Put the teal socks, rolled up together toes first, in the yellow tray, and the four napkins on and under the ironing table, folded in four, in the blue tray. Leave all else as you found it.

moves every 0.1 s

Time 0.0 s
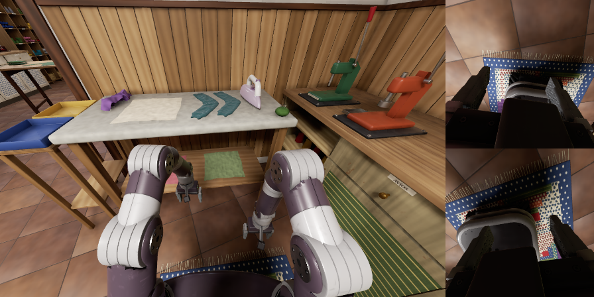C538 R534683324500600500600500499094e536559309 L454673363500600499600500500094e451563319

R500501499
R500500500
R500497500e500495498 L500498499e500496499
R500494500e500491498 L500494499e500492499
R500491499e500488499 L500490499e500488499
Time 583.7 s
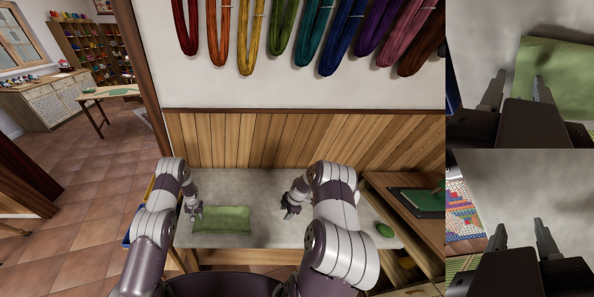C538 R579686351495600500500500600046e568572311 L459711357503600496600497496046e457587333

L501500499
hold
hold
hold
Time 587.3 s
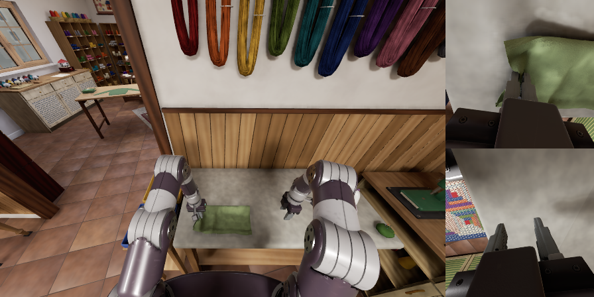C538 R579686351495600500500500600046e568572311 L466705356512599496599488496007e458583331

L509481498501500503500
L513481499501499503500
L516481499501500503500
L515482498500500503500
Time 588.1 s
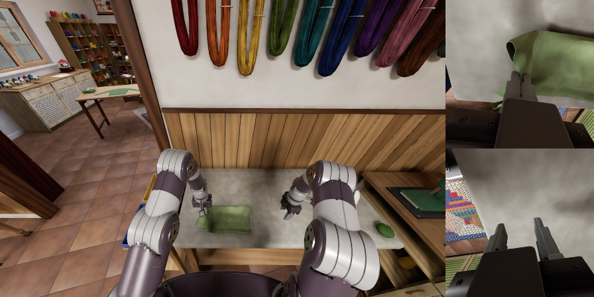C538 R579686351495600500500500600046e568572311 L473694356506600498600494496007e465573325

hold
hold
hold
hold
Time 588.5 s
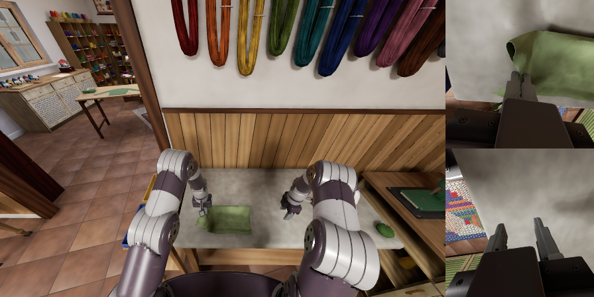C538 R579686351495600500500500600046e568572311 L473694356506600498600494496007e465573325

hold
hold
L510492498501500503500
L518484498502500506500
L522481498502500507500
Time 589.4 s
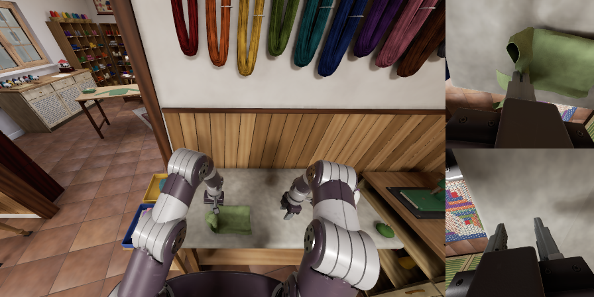C538 R579686351495600500500500600046e568572311 L486685356493600501600507497003e477568318

L525494498502500504500
L526494498502500504500
L524494498501501504504
L515496498
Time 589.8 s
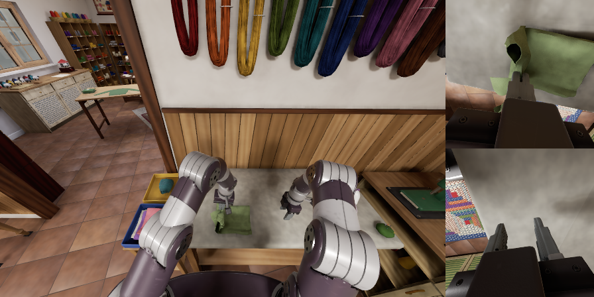C538 R579686351495600500500500600046e568572311 L496682356487599504599513497003e484569315

L505499498500500501500
hold
hold
hold
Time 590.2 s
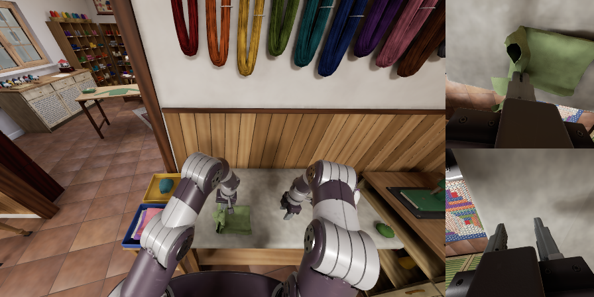C538 R579686351495600500500500600046e568572311 L497682356486599504599514497003e485569315

hold
hold
hold
hold
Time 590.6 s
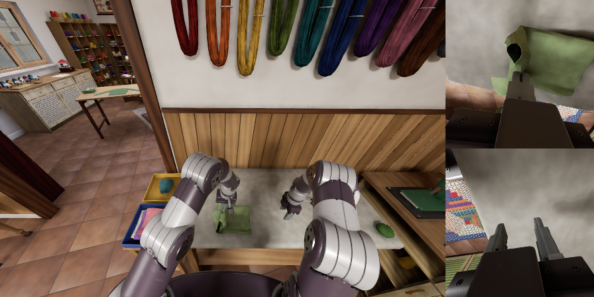C538 R579686351495600500500500600046e568572311 L497682356486599504599514497003e485569315

hold
hold
hold
hold
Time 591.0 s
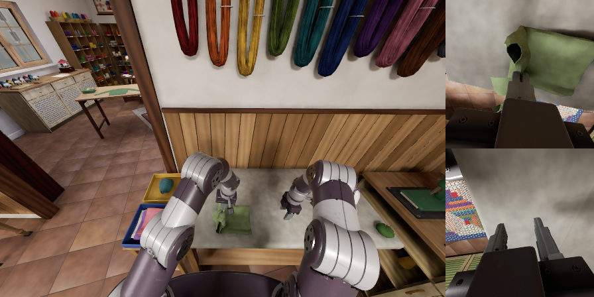C538 R579686351495600500500500600046e568572311 L497682356486599504599514497003e485569315

hold
hold
hold
L512504499501500502500
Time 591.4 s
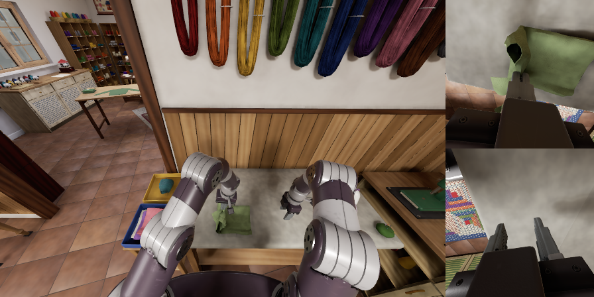C538 R579686351495600500500500600046e568572311 L497682356486599504599514497003e485569315

L522507499502500503500
L526508499502500504500
L526508498502500504500
L526508498502500503500
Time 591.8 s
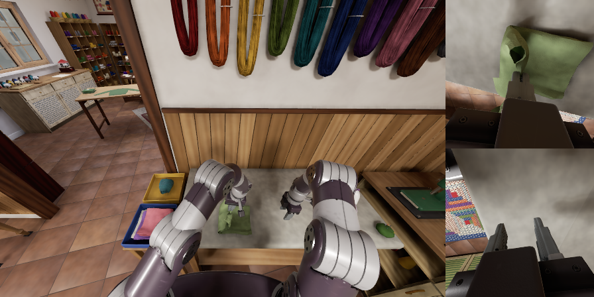C538 R579686351495600500500500600046e567572311 L508685356480598506598521497003e493575314

L525508498502501503500
L522511499502501503500
L519515499
L517517499501500502500
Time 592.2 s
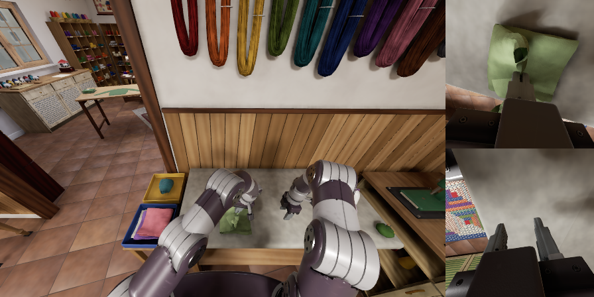C538 R579686351495600500500500600046e567572311 L516690356476597508597524497003e500583313

L517517498501500502500
L517517498501500502500
L517517499501501502500
L515518499
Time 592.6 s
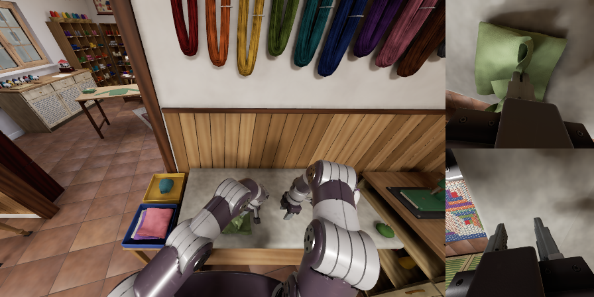C538 R579686351495600500500500600046e567572311 L523698356472596509596528497003e505593313

L514519498501500500500
L513520498
L512519499
L508512499
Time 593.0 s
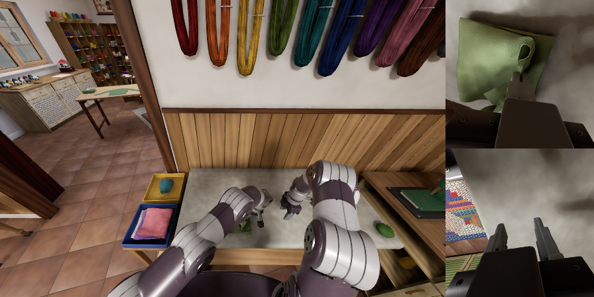C538 R579686351495600500500500600046e567572311 L528705356472596510596528497003e508604312

hold
hold
hold
hold
hold
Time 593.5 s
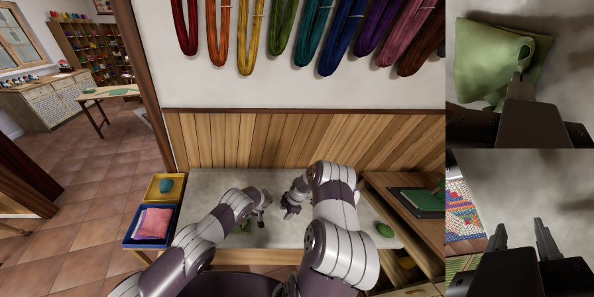C538 R579686351495600500500500600046e567572311 L529706356473596510596528497003e509605312

L503504498500500499490
L506506498499500497519
L509505498499500495500
L511502498500500492533
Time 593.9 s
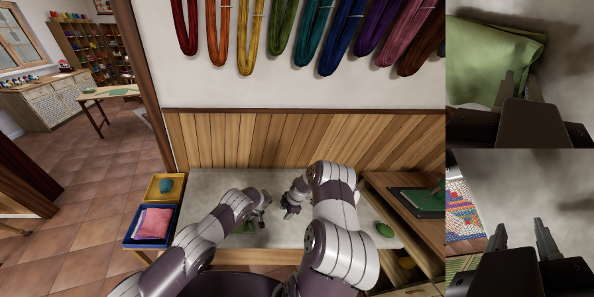C538 R579686351495600500500500600046e567572311 L531708356478597509597522497036e508606312

L513501498500500490500
L515501499500500489500
L513501499500500491500
L511500499500500494500
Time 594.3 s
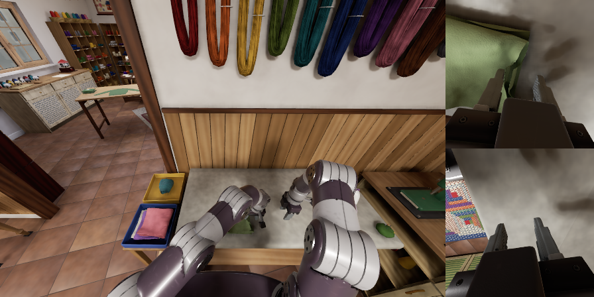C538 R579686351495600500500500600046e567572311 L537708356492599509600508497050e508603313

L506500498500500497500
hold
L501500499
hold
